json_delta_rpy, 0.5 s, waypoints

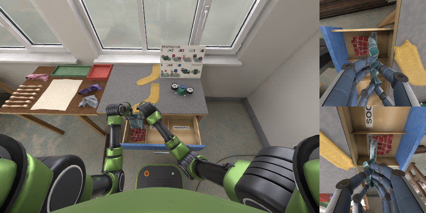R 495 146 856, 1 34 -94, -100 -7 -4, 0, tips 0 -8 144, 12 3 146, -12 3 147. L 496 216 846, 3 -8 -100, 99 -14 4, 0, tips 0 9 146, 12 -3 146, -12 -3 147. Base. Head 0 57. Camera 103 1 1601, 54 0 -84, 0 -100 0

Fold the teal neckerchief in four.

{"right": {"position": {"x": -23.5, "y": 2.0, "z": 0.3}, "rotation": {"roll": 0.4, "pitch": 0.9, "yaw": 0.0}, "thumb": {"thumb_x": 0.0, "thumb_y": 11.2, "thumb_z": -5.1}, "index": {"index_x": 0.0, "index_y": -7.7, "index_z": -3.5}, "middle": {"middle_x": 0.0, "middle_y": -9.4, "middle_z": -4.7}}, "left": {"position": {"x": -23.4, "y": 2.0, "z": 0.4}, "rotation": {"roll": 0.6, "pitch": 0.8, "yaw": 0.0}, "thumb": {"thumb_x": 0.0, "thumb_y": -28.9, "thumb_z": -17.2}, "index": {"index_x": 0.0, "index_y": 19.8, "index_z": -11.2}, "middle": {"middle_x": 0.0, "middle_y": 21.4, "middle_z": -11.8}}, "base": {"forward": 0.0, "left": -0.1, "turn_left": 0.0}}
